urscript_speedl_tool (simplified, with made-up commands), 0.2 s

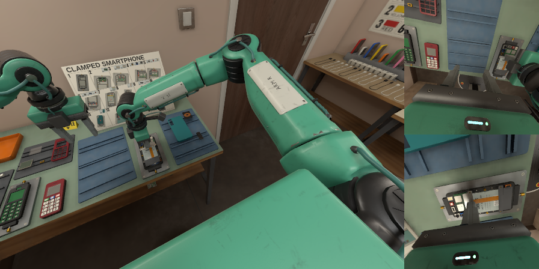R -236 515 397, 0 100 1, 43 1 -90, 0. L -379 359 315, 0 100 0, 90 0 43, 58. Base. Camera 552, 0 75 66, 100 0 0

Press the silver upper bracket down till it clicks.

right: speedl(in_tool([0.000, -0.002, -0.031, 0.00, 0.00, 0.00]), a=5)
right: rq_move(255)
left: speedl(in_tool([0.003, -0.001, 0.002, 0.00, 0.00, 0.00]), a=5)
left: rq_move(120)
set_base([0.000, 0.000, 0.00])
